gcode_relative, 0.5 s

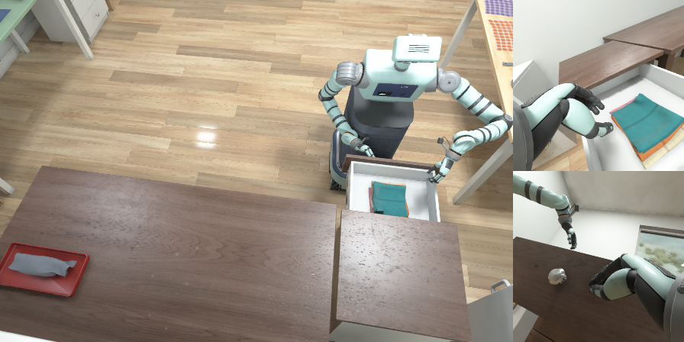R 384 -49 701, 69 63 -35, 47 -2 88, 0, tips 12 37 103, 18 44 106, 3 41 105. L 560 155 867, -2 -46 -89, -100 5 0, 26, tips 13 -20 104, 18 -59 105, 3 -59 105. Base. Camera 1473 -466 2284, -52 -10 -85, -13 99 -4

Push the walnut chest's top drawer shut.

T1 G91 G1 X4.0 Y-0.4 Z-0.6 A-0.4 B-0.3 C-0.5 S0.0
